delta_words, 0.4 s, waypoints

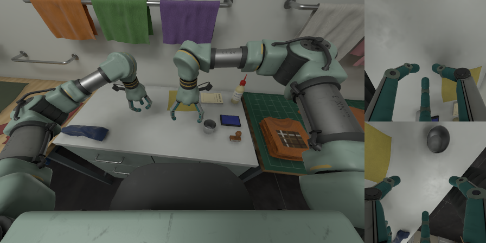R 23 406 364, 1 100 0, -14 0 -99, 110, tips 0 -65 147, 54 31 147, -53 31 147. L -204 445 448, 1 99 15, -34 -13 93, 29, tips 0 24 146, 19 -11 147, -19 -10 147. Base. Head 0 52. Camera 973, 0 79 62, 100 0 0

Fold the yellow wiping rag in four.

R right 20 down 7 away 40 cw 2 close 29t500511500i486492500m515490500 L right 31 down 4 away 20 tipnear 2 cw 2 open 2t500499500i502499500m499499500 B500500500
